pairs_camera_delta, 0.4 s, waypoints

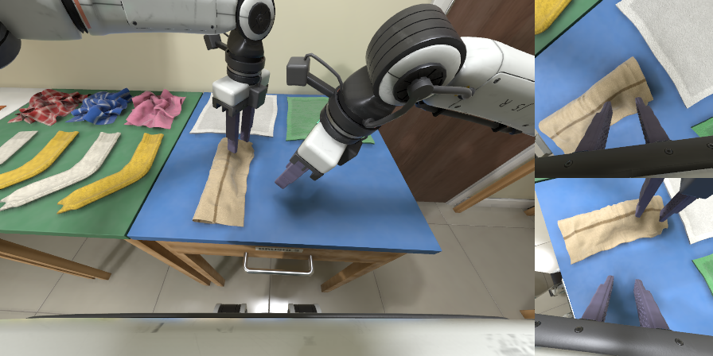R 43 -8 388, -33 38 86, 53 -68 50, 38. L -73 -94 472, -18 59 79, 50 -63 59, 43. Base. Head 0 52. Camera 1177, 0 -62 -78

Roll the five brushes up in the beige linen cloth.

R: position x=-82 y=+50 z=-11 rotation rx=-1.8 ry=-14.3 rz=-16.7 | L: position x=+12 y=-7 z=+26 rotation rx=+4.2 ry=-16.8 rz=-13.8 grip=-7 | base forward=+0 left=+0 turn_left=+0.0 | head pan=+0.1 tilt=+0.0
